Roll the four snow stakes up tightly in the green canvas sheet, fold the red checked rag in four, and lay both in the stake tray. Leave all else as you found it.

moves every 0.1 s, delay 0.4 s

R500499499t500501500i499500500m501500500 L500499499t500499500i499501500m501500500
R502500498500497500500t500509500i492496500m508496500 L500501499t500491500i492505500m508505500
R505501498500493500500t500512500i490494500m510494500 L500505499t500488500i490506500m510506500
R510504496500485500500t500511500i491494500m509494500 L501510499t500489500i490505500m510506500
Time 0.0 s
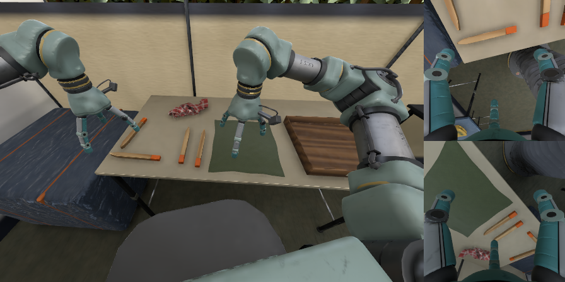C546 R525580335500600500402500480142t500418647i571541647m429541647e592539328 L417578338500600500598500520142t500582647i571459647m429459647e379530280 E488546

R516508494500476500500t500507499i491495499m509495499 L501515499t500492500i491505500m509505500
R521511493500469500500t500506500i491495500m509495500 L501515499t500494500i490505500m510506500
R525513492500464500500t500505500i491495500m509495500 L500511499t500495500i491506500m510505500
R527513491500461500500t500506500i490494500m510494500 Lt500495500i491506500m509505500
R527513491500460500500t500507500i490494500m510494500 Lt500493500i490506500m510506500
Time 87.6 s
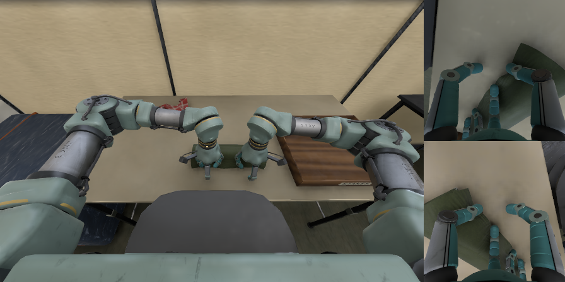C550 R539626320500600492412497453048t500468647i528516647m473516646e607569309 L498626321500600493415503552048t500532647i528484647m473484647e428561324 E500550

R509460497500487500500t500502500i498499500m502499500 L488446497t500496500i496502500m504503500
R516470502500478501500t500498502i503502502m498501502 L481446504500502500500t500495500i495503500m505503500
R521479506501470501500t500499501 L476451510500506500500t500495500
R526486509501464501500 L474462520500514500500i496502499m504502499
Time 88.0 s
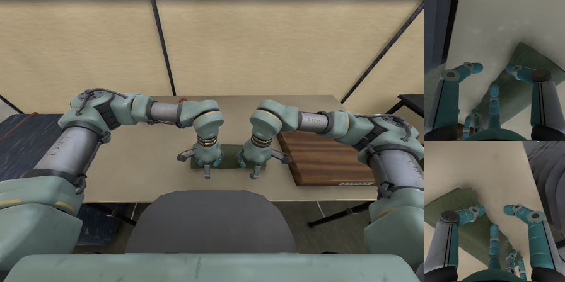C550 R539616317500600493412497453034t500474645i521512645m478512645e608562310 L498615318500600493415503552048t500532647i528484647m472484647e428553325 E500550

R528489511501461501500 L474474529501522499500t500494498i492505497m508505497
R528491511501461501500 L476486537502529499500t500499500i499500500m501500500
R528492511501462501500 L478493542502533499500i502499501m498499501
R528492511502462501500 L479498544503536499500
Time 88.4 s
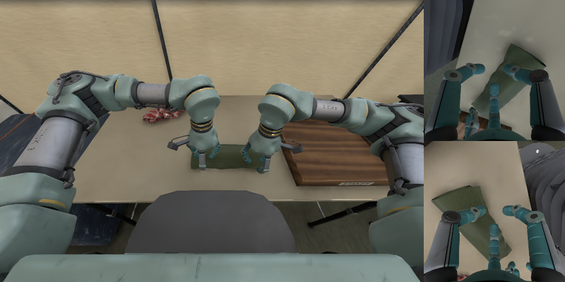C550 R544607318501600493424496435037t500473647i523513647m477513647e612554307 L493600319500600493416503555038t500527647i523487647m477487647e422542323 E500550

R529491511502461501500 L480500546503538499500
R530491511502460502500 L479500547503540498500
R530491511502459502500 L479500548503540498500
R530491512502459501500 L479500546503538499500
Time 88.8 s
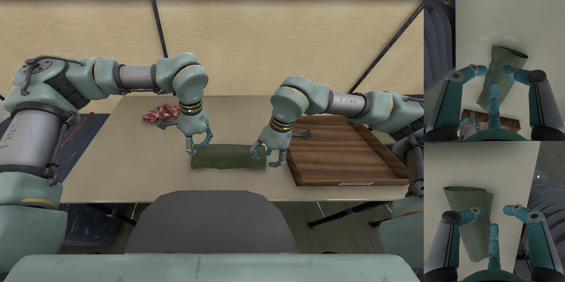C550 R552605321502600495455496411038t500473647i523514647m477513647e618548302 L486596330499600495435503576034t500525646i521488646m479488646e417536321 E500550

R530491512502459501500 L481501542503535499500
R529491512502460501500 L485500532503528499500
R527491511501462501500 L490500521502519499500
R523493508501468501500 L494499511501511500500
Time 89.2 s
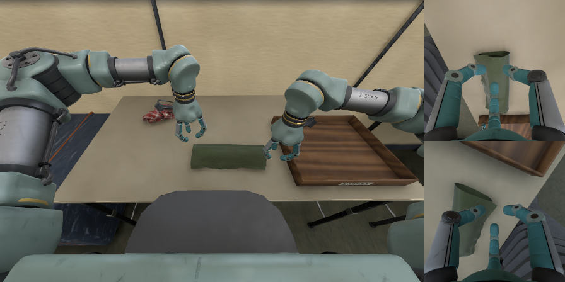C550 R561602325502600497494498400038t500473647i523514647m477513647e624544296 L480596344499600497469502595035t500526646i522487647m478487647e415533320 E500550

R517494506501475500500
R511496503
hold
R502498500500497500500
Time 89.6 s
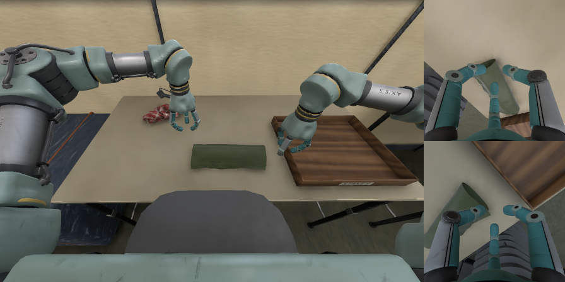C550 R570600328501600500534499406038t500473647i523514647m477513647e629541290 L476597354500600500497500600035t500526646i522487647m478487647e415533319 E500550

hold
hold
hold
hold
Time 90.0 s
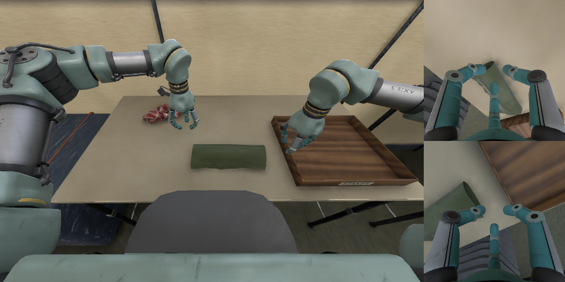C550 R573599330501600500549500413038t500473647i523514647m477513647e630540288 L476597355499600500500500600035t500526646i522487647m478487647e415532319 E500550

B500506500
B500516500
B500528500
B501539500
B501550500
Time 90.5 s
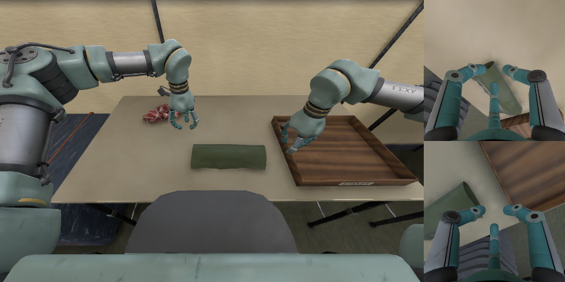C550 R574599330501600500550500413038t500473647i523514647m477513647e630540288 L476597355499600500500500600035t500526646i522487647m478487647e415532319 E500550

B501559500
B500565500
B501569500
B501571500
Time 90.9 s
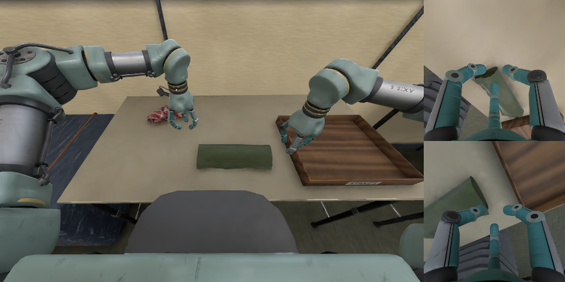C550 R572599330500600500550500413038t500473647i523514647m477513647e628540289 L474596355499600500500500600035t500526646i522487647m478487647e413532319 E500550

B501572500
B500570501
B501567501
B501561500
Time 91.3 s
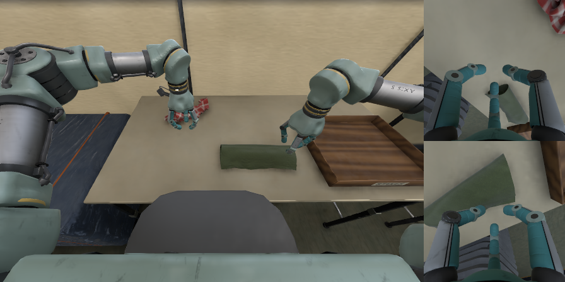C550 R573599330501600500550500413038t500473647i523514647m477513647e626540288 L475597355499600500500500600035t500526646i522487647m478487647e411532319 E500550

B501553500
B500543500
B500532500
B500521500
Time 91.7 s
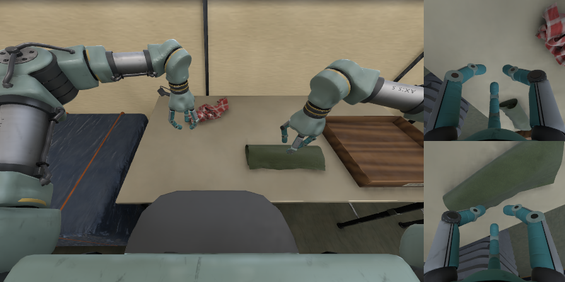C550 R574599330501600500550500413038t500473647i523514647m477513647e630540288 L476597355500600500500500600035t500526646i522487647m478487647e416532319 E500550

hold
hold
hold
hold
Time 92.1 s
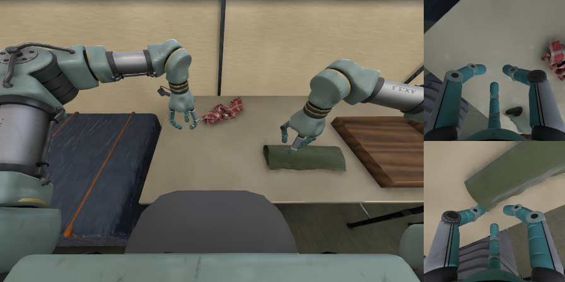C550 R574599330501600500550500413038t500473647i523514647m477513647e631540288 L476597355500600500500500600035t500526646i522487647m478487647e416532319 E500550

hold
hold
hold
hold
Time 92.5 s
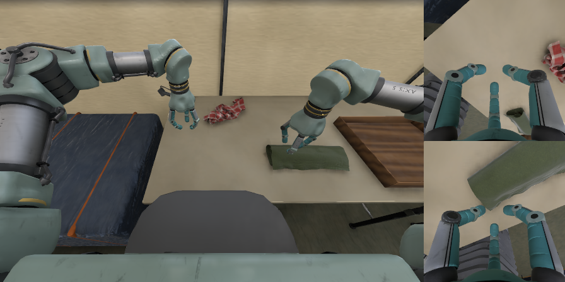C550 R573599330500600500550500413038t500473647i523514647m477513647e629540288 L476597355499600500500500600035t500526646i522487647m478487647e415532319 E500550

hold
L502500506501500500500
L504503515503500500500
L510507532506500500500
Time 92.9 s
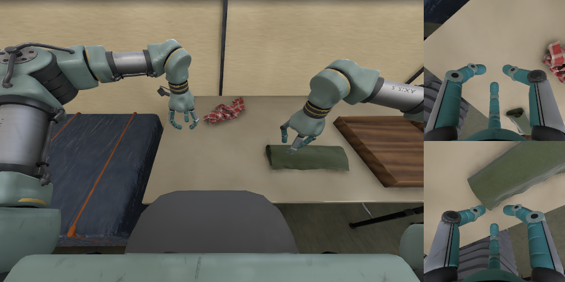C550 R574599330501600500550500413038t500473647i523514647m477513647e630540288 L476597355500600500500500600035t500526646i522487647m478487647e415532319 E500550

L516512548508500500500
L521514560510500500500
L522516567512500500500
L523517569512501500500
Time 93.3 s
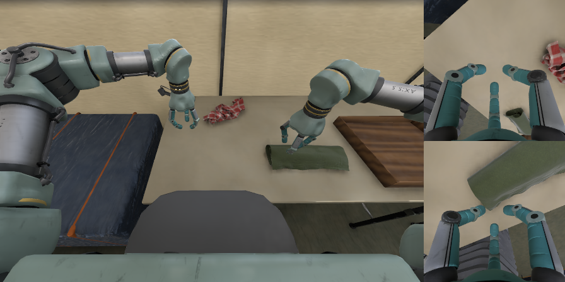C550 R574599330501600500550500413038t500473647i523514647m477513647e630540288 L476597357499600500500500600035t500526646i522487647m478487647e416532320 E500550

L522517568512501499500
L521519564511501499500
L519520558509500500500
L514518545507500500500
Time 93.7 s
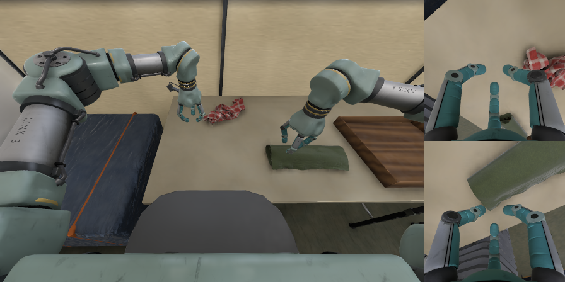C550 R574599330501600500550500413038t500473647i523514647m477513647e630540288 L482602375499599510500490599035t500526646i522487647m478487647e430537324 E500550

L510515531
L505509517
hold
hold
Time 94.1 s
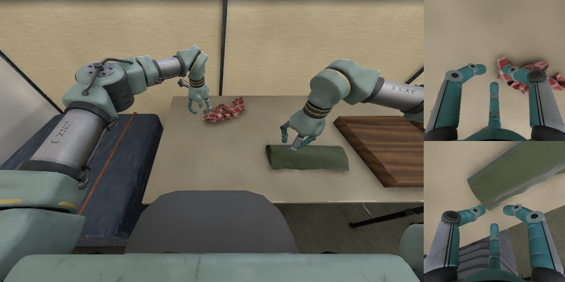C550 R573599330501600500550500413038t500473647i523514647m477513647e630540288 L488607393500598519500481598035t500526646i522487647m478487647e443543326 E500550

hold
hold
hold
hold
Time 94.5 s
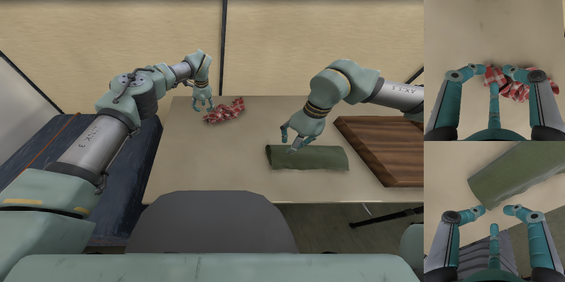C551 R573599330501600500550500413038t500473647i523514647m477513647e629540288 L491611401500597522500478597035t500526646i522487647m478487647e455548326 E500550

hold
L498498497
L497498496
hold
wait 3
